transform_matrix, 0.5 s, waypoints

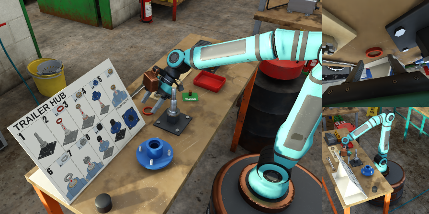R 498 371 894, 5 69 -72, -100 7 0, 68. Base. Camera -230 868 1644, 60 -46 -65, -61 -79 -1
matrix: -0.048 -0.998 0.045 0.498 -0.719 0.066 0.692 0.371 -0.694 0.000 -0.720 0.894; gripper: 0.068
base: 0.000 0.000 0.000

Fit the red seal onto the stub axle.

matrix: -0.047 -0.998 0.047 0.498 -0.718 0.066 0.692 0.374 -0.694 -0.001 -0.720 0.876
